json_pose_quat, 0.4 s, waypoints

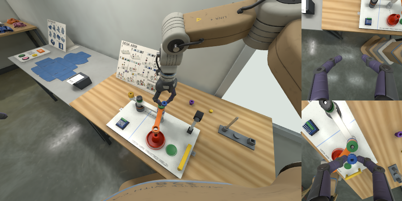R 415 -154 1024, 0 0 -100, 16 -99 0, 21, tips 0 -18 146, 0 20 146. L 357 358 1189, 23 -19 -95, -64 -77 0, 50, tips 0 34 146, 0 -33 147. Base. Head -13 49. Camera 94 -15 1429, 64 -15 -75, -22 -98 0
{"right": {"position": [0.415, -0.154, 1.024], "rotation": [0.002, 0.997, 0.078, 0.000], "gripper": 0.021, "thumb": [0.000, -0.018, 0.146], "index": [0.000, 0.020, 0.146]}, "left": {"position": [0.357, 0.358, 1.189], "rotation": [0.051, 0.930, -0.335, 0.142], "gripper": 0.050, "thumb": [0.000, 0.034, 0.146], "index": [0.000, -0.033, 0.147]}, "base": [0.000, 0.000, 0.000], "head": [-0.222, 0.849]}

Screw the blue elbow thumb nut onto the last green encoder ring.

{"right": {"position": [0.436, -0.150, 1.012], "gripper": 0.006, "thumb": [0.000, -0.007, 0.142], "index": [0.000, 0.002, 0.140]}, "left": {"position": [0.358, 0.358, 1.189], "rotation": [0.052, 0.930, -0.333, 0.145]}}
